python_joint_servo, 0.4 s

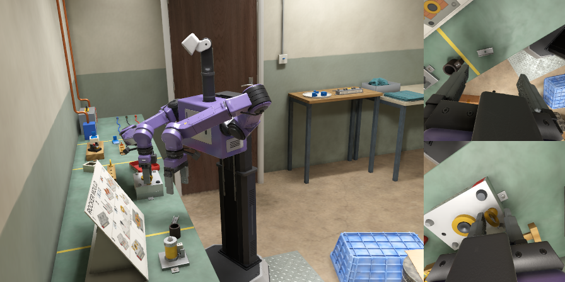R joints 70 14 110 99 -57 -137 -10, 452 18 89, 1 -1 -100, 65 76 0, 36. L joints 152 47 26 116 -36 -79 -7, 462 270 141, 0 0 -100, -93 -37 0, 94. Torso joints 732. Base. Camera 1205 1410 755, -60 -74 -31, -77 64 -4
right.servo_j([1.228, 0.249, 1.925, 1.720, -0.991, -2.387, -0.167])
right.gripper.move(0.036)
left.servo_j([2.660, 0.826, 0.448, 2.023, -0.637, -1.378, -0.116])
left.gripper.move(0.094)
torso.move(0.732)
base.move(0.000, 0.000, 0.000)

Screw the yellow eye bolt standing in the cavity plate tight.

right.servo_j([1.224, 0.259, 1.919, 1.737, -0.991, -2.382, -0.163])
right.gripper.move(0.000)
left.servo_j([2.661, 0.829, 0.446, 2.024, -0.638, -1.379, -0.116])
